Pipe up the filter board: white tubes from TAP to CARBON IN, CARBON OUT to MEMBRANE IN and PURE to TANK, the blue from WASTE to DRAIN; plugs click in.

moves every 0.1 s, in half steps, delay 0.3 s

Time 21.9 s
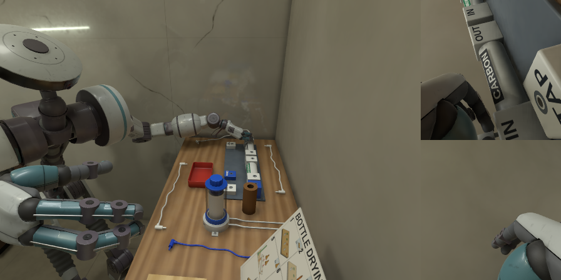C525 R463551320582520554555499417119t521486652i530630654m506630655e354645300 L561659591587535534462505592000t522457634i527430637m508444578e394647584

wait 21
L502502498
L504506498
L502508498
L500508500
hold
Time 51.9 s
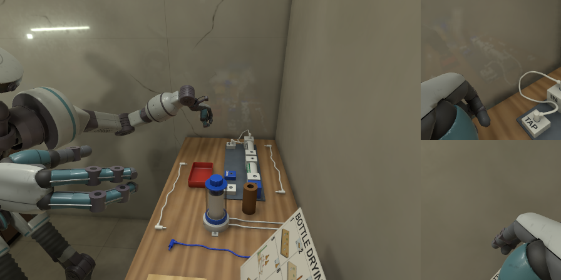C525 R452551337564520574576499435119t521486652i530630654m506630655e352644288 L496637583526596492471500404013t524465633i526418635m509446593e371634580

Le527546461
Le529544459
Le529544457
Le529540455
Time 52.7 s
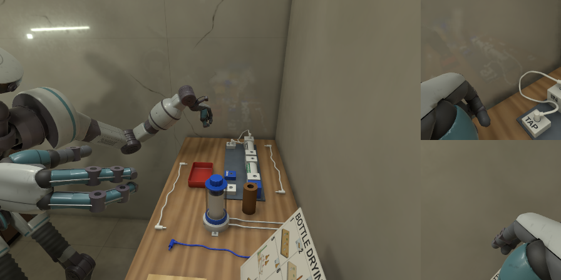C525 R452551337564520574576499435119t521486652i530630654m506630655e352644288 L496637583527596492471500404013t524465633i526418635m509446593e381654563

L500502500e524522463
Le510512483
hold
hold
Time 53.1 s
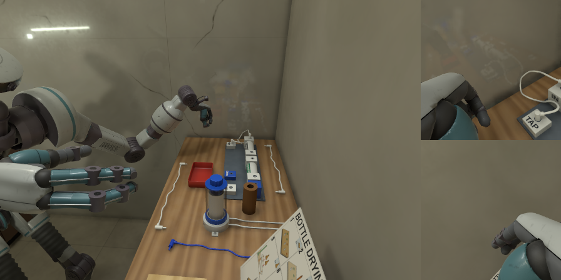C525 R452551337564520574576499435119t521486652i530630654m506630655e352644288 L496637583526596492471500404013t524465633i526418635m509446593e389661553

hold
hold
L476518477500498498500
L451534454498494496500
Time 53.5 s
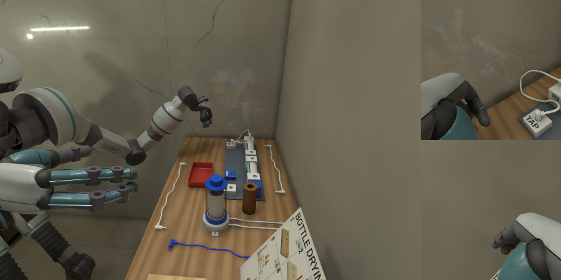C525 R452551337564520574576499435119t521486652i530630654m506630655e352644288 L496637583526596492471500404013t524465633i526418635m509446593e390662551

L429550434499492494500
L420554424499490492500
L414560422499490492500e414570440
L414560422497490494500e410564439
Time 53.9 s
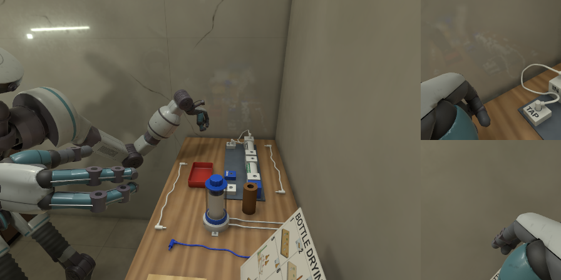C525 R452551337564520574576499435119t521486652i530630654m506630655e352645288 L490641577529596492474500403013t524465633i526418635m509446593e386667547

L415562420497490494500e407558437
L415562420497490494500e403554431
L415560420498490496500e395546428
L418560424498492496500e394538426
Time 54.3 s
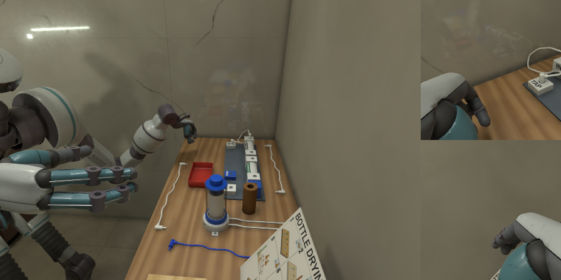C525 R452551337564520574576499435119t521486652i530630654m506630655e352644288 L472653560535593494481501402013t524465633i526418635m509446593e369682535

L437560438498494496500e401528432
L456558459498494496500e420520447
L478536479
hold
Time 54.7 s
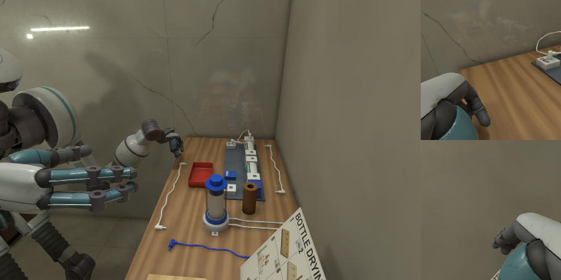C525 R452551337564520574576499435119t521486652i530630654m506630655e352644288 L455666544540591496488501401013t524465633i526418635m509446593e347692520

hold
hold
L518502504
L534506506498500500500
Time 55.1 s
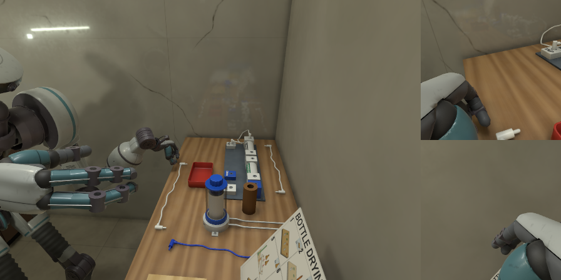C525 R452551337564520574576499435119t521486652i530630654m506630655e352644288 L451672541542591496490501401013t524465633i526418635m509446593e335695512

L542510507
L538512506
L524514505
L512518501
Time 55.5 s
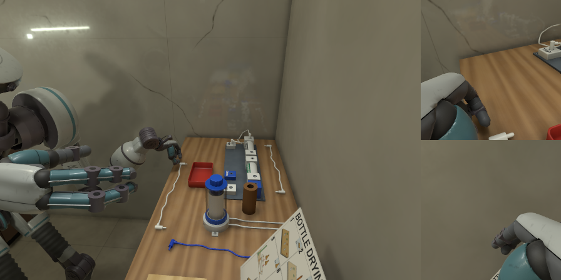C525 R452551337564520574576499435119t521486652i530630654m506630655e352644288 L456672541542591495490500401013t524465633i526418635m509446593e339695513

L502520500
L500520500
L500522500e486498496
L500520500e488498501
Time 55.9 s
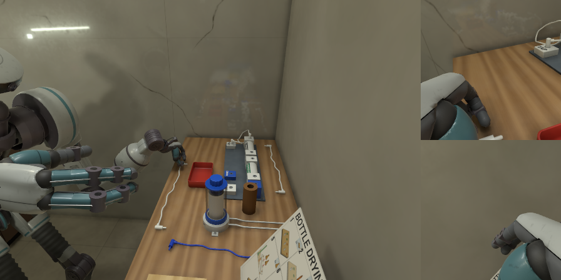C525 R452551337564520574576499435119t521486652i530630654m506630655e352644288 L460676542542591495490500401013t524465633i526418635m509446593e342695512

L500512500500500500500
hold
Lt500500501
Lt500497500i500503500
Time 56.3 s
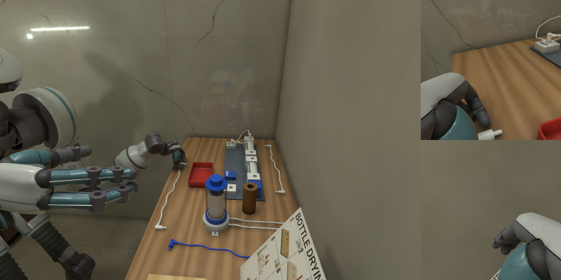C525 R452551337564520574576499435119t521486652i530630654m506630655e352644288 L460680542542591495490500401013t524465633i526418635m509446593e339695511

Lt500496500i500505500
Lt500496500
Li501505500
Li501505500
Lt500497500i501505500
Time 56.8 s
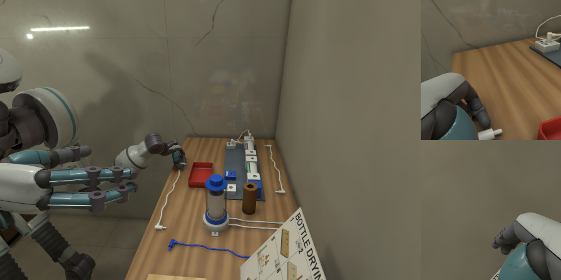C525 R452551337564520574576499435119t521486652i530630654m506630655e352644288 L460680542542591495490499401011t524464633i526421635m509446593e339695511

Li500499500
Lt499496500
Lt499496500i499498500
Lt499496500
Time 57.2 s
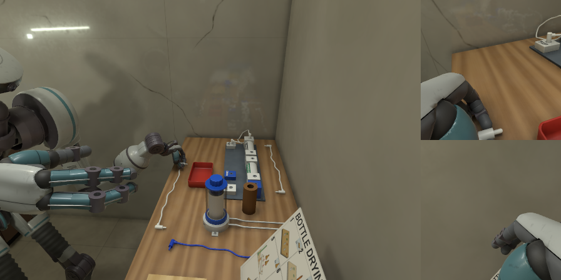C525 R452551337564520574576499435119t521486652i530630654m506630655e352645288 L460680542542591495490499401006t525462633i527426635m509446593e339695511

Lt500496500
Lt499496500
hold
Lt499497500
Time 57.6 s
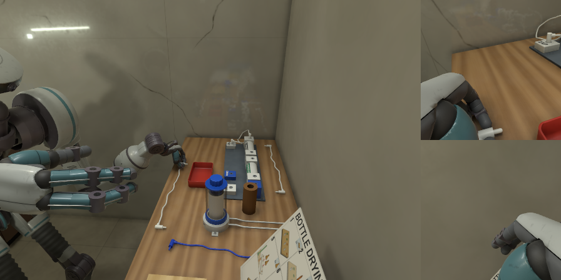C525 R452551337564520574576499435119t521486652i530630654m506630655e352644288 L460680542542591495490499401004t525459633i526424635m509446593e339695511

Lt499501500i500501500
Lt500494497i501508497m500500498
Lt501486493i503515492m500501496
Lt502481490i504519489
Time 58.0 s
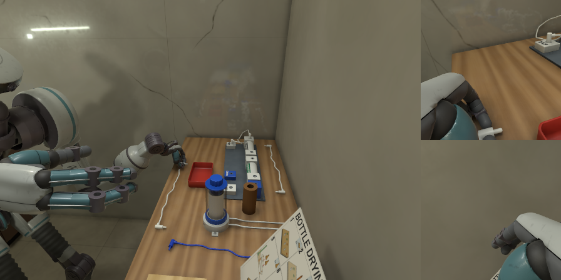C525 R452551337564520574576499435119t521486652i530630654m506630655e352644288 L460680542542591495490499400001t525456633i526424636m509446593e339695511

Lt503481490m500500496
Lm500500496
L500502500m500500496
Lm500500496
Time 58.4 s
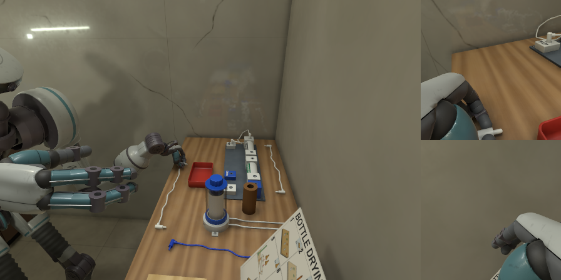C525 R452551337564520574576499435119t521486652i530630654m506630655e352644288 L460680542542591495490499400000t524455632i527427634m509446590e339695511

Li503517491m500500496
hold
Lt502481490i501518490m500500496
hold
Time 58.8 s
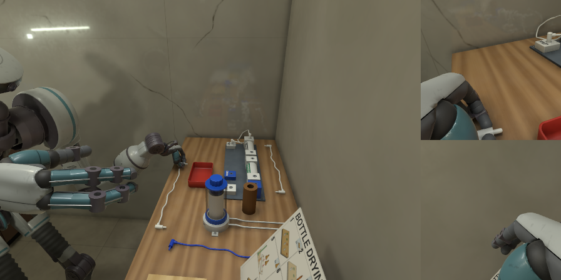C525 R452551337564520574576499435119t521486652i530630654m506630655e352644288 L460680542542591495490499400000t525455632i527427634m509446585e339695511

hold
Li498517491m500498498
L502484502
L504446504502502502500
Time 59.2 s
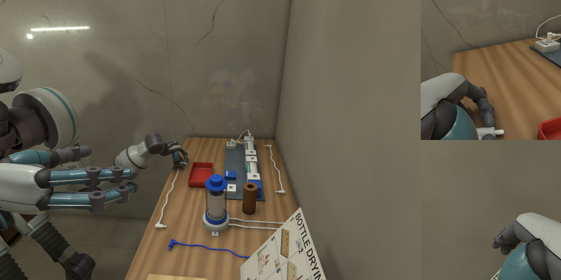C525 R452551337564520574576499435119t521486652i530630654m506630655e352644288 L460680542542591495490499400000t524455633i532428634m509446580e339695511

L519414514507512505500t503483490i500516491e562478557
L539404533515528510500t503486492i500513493e568460596
L553406548521540512500t503484491i500515492e567444616
L558408555525544513500t503486492i500513493e561436618
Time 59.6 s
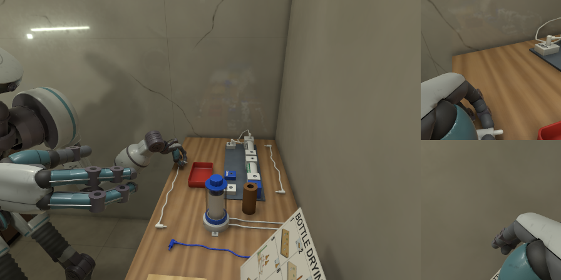C525 R452551337564520574576499435119t521486652i530630654m506630655e352645288 L461675543541591495490500401000t523455633i530428635m509444578e343695513

L560408553527546513500t503484491i502515491e556428611
L560408553527546513500t503482490i503517490e551422604
L560410553527546513500t503481489i504518489
L560410553527546513500
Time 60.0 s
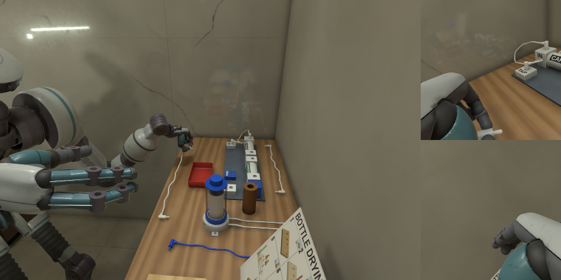C525 R452551337564520574576499435119t521486652i530630654m506630655e352645288 L470656551533595500465512407000t523455633i527428635m509444578e357684535

L558412553527546513500i498516491
L558410555527546513500i502517490
L558412553525546513500
L558410553525546511500i496515491
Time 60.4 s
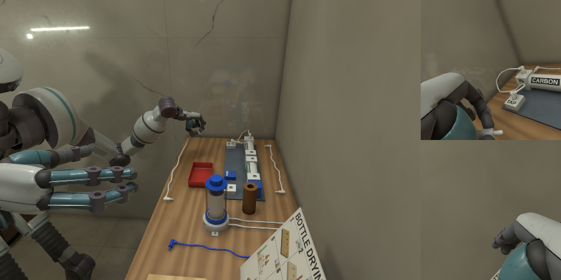C525 R452551337564520574576499435119t521486652i530630654m506630655e352645288 L482637563523597509435523427000t522455633i528428634m509444578e368667556

L561412551527546511500
L561412551527548511500
L561418549527548511500i493512493
L560426543527548507500t507480489i492513493
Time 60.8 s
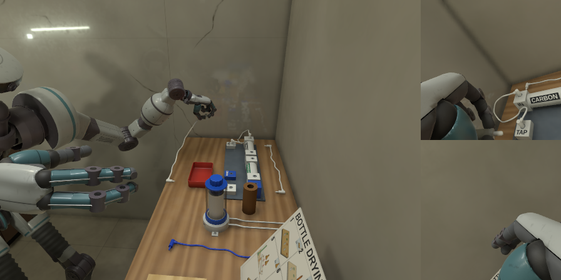C525 R452551337564520574576499435119t521486652i530630654m506630655e352645288 L494619574518596520413525457000t521455633i533429634m509444578e377647570

L561440531528550503500
L560456521528552501500t508480489i498518490
L559474511527552497500i493515491
L559490499525550493500
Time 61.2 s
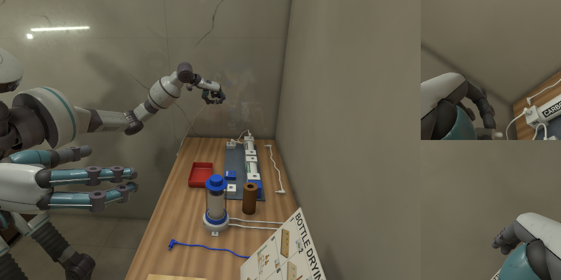C525 R452551337564520574576499435119t521486652i530630654m506630655e352645288 L507602585519593533403522494000t519454633i533429635m509444578e384627579

L558512486523550489500t510481489i499518489
L555528474522552484500
L554548464520552482500
L554562454518552480500
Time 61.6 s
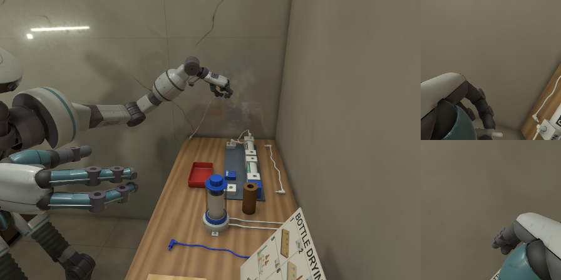C525 R452551337564520574576499435119t521486652i530630654m506630655e352645288 L520595587533585541408519534000t519453633i531429635m509444578e387616582

L551576443515550478500t505478488i504520488
L547586439513548475500
L547590437511548473500
L547592437511546475500
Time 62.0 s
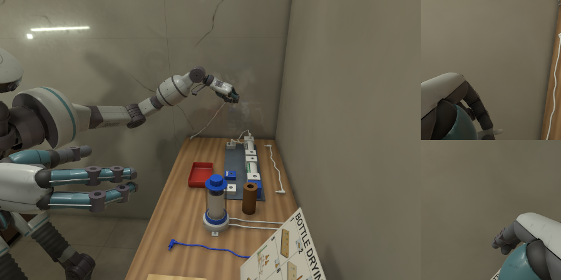C525 R452551337564520574576499435119t521486652i530630654m506630655e352644288 L532603580557574536429521567000t523455634i527428636m509444578e387620580

L547592437511546475500
L547590437511546475500
L547592439509546475500
L547592441511546475500
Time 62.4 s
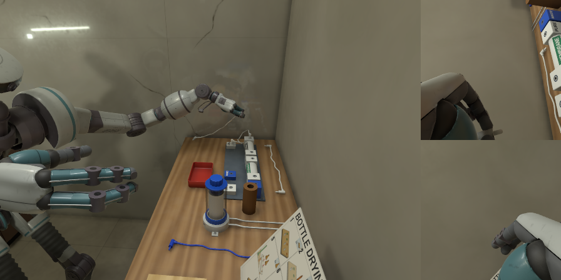C525 R452551337564520574576499435119t521486652i530630654m506630655e352644288 L543620566578559519460524589000t522455634i527428636m509444578e389632574

L538590452509544477500
L523584470504538480500
L512562487501526488500t505480489i504519489
L502530496t505479488i504519488
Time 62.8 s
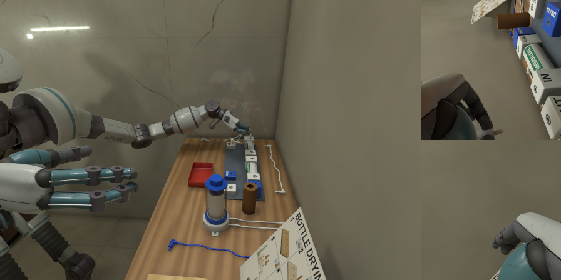C525 R452551337564520574576499434119t521486652i530630654m506630655e352644288 L553638552590543494496521598000t522455634i527428636m509444578e400644560

Lt505478488i504520488
L498500502500500500500t504482490i503517490
Lt504486493i502514493m500500498
Lt504489495i499510495m500500499
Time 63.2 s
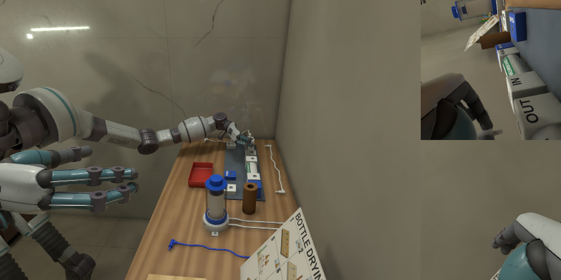C525 R452551337564520574576499435119t521486652i530630654m506630655e352644288 L557650547591534477517519597000t522455634i527428636m509444578e410646552

Lt504489495
Lm500500501
hold
hold
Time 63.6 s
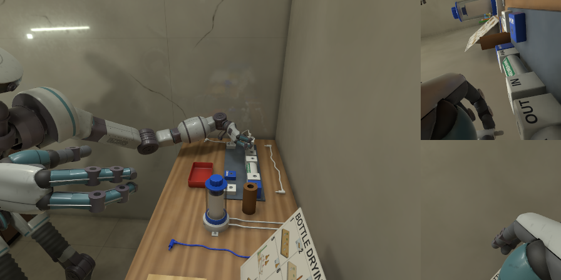C525 R452551337564520574576499435119t521486652i530630654m506630655e352644288 L557650547591534477518519597000t522455634i529428636m509444577e410646551

L500508498500498498500
L500516498499498494500
L498520498497498494500
L498518498499500494500
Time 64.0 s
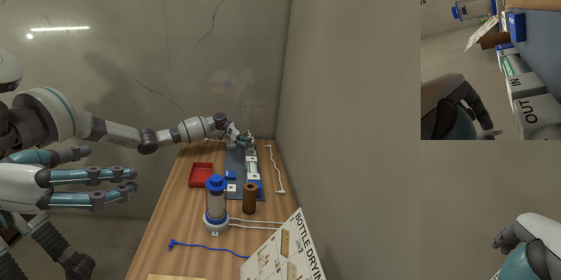C525 R452551337564520574576499435119t521486652i530630654m506630655e352644288 L557650547591534477517519597000t522455634i527428636m509444578e410646552

L498516500
L500514500
L500514500
L500512500
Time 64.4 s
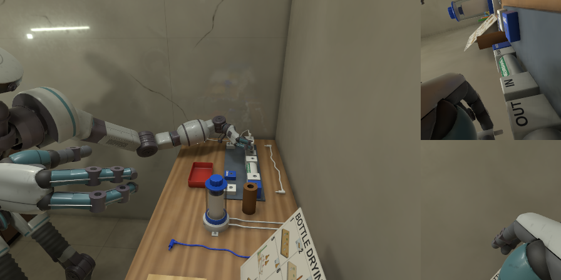C525 R452551337564520574576499435119t521486652i530630654m506630655e352644288 L556654547593530477517519597000t522455634i527428636m509444578e409649550

L500512500
L500510500
L500508500
L500506500t504488494i502512494m500500501
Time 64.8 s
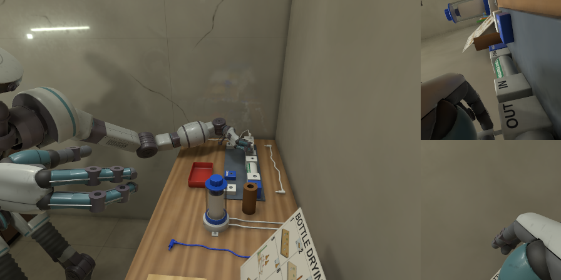C525 R452551337564520574576499435119t521486652i530630654m506630655e352644288 L556656547593530477518519597000t522455634i527428636m509444578e409650549

L502506500t504486493i502514493
Lt504484491i502515491
Lt505482490i503517490
L500504500t505480489i504519489
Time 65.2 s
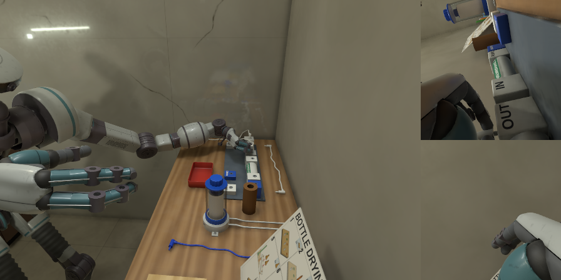C525 R452551337564520574576499435119t521486652i530630654m506630655e352644288 L556657547593529477518519597000t522455634i527428636m509444578e409650548

Lt506478488i505521488
hold
L502508498
L502512498
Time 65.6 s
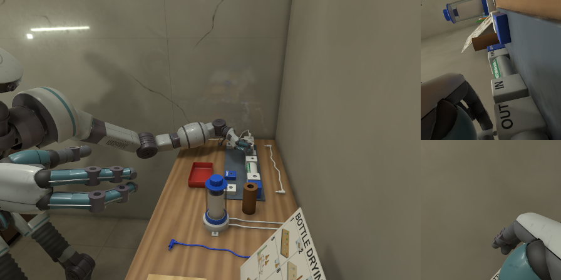C525 R452551337564520574576499435119t521486652i530630654m506630655e352644288 L556658547593529477517519597000t521455634i527428636m509444579e409650548

L500512500
L498510502
hold
L500508500
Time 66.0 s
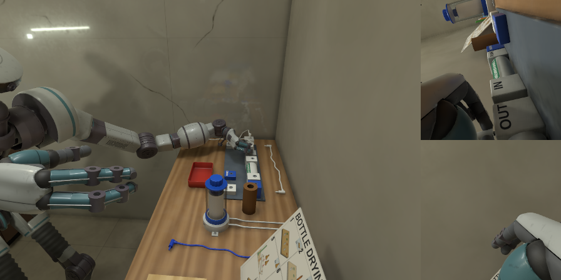C525 R452551337564520574576499435119t521486652i530630654m506630655e352644288 L556658547593529477517519597000t521455634i527428636m509444579e409651548

hold
L502508500
hold
hold
